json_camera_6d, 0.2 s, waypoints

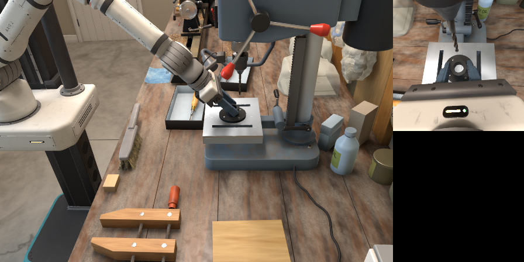R 106 -70 977, 71 54 45, 5 60 -80, 40. Camera 1537, -7 -80 -59
{"arm": {"position": [0.106, -0.070, 0.977], "rotation": [0.702, -0.589, -0.400, 0.048, 0.600, -0.799], "gripper": 0.040}}

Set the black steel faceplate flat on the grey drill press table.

{"arm": {"position": [0.105, -0.070, 0.977], "rotation": [0.703, -0.589, -0.399, 0.049, 0.600, -0.799], "gripper": 0.052}}
